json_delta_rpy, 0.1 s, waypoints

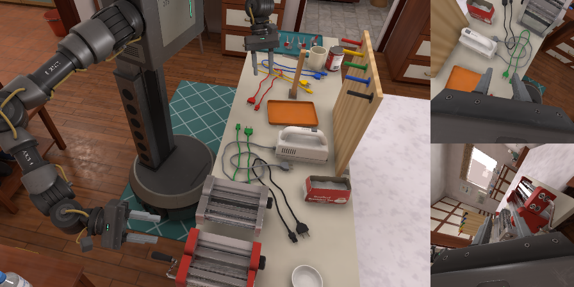R 462 -632 195, 91 40 -12, 17 -62 -76, 45. L 477 -3 290, 34 -37 -86, -82 -57 -7, 42. Camera 759 -852 888, -33 58 -74, 87 49 0

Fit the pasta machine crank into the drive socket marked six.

{"right": {"position": {"x": -3.0, "y": 4.8, "z": 9.1}, "rotation": {"roll": -0.2, "pitch": -0.2, "yaw": 0.0}}, "left": {"position": {"x": -0.2, "y": -0.2, "z": 0.0}, "rotation": {"roll": -0.1, "pitch": -0.1, "yaw": 0.0}}}
